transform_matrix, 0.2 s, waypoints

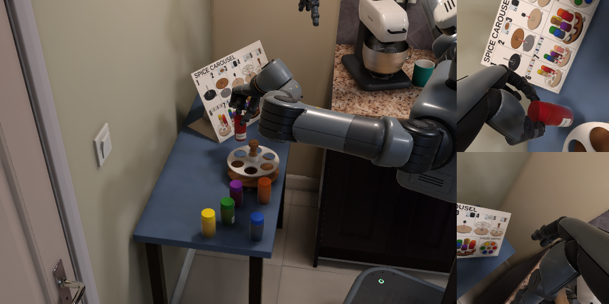R 532 -220 422, 0 0 -100, 64 -77 0, 96, tips 17 -13 122, 29 106 123, 6 107 125, -18 107 121. L 639 15 151, 20 31 -93, -84 55 0, 15, tips 16 -25 123, 26 -70 124, 6 -45 64, -13 -42 57. Camera -72 1255 1059, 42 -69 -59, -86 -51 -1
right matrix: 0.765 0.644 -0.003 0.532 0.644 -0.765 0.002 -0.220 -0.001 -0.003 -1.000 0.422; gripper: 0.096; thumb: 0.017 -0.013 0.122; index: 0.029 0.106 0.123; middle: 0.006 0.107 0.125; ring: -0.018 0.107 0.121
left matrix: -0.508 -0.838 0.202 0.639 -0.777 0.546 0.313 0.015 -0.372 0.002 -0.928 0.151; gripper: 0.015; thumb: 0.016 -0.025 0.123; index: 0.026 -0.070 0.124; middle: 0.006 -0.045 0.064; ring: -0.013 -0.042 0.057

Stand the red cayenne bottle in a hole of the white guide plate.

left matrix: -0.211 -0.974 0.082 0.621 -0.904 0.227 0.363 0.019 -0.372 0.002 -0.928 0.155; gripper: 0.000; thumb: 0.020 -0.043 0.118; index: 0.024 -0.051 0.119; ring: -0.013 -0.041 0.057
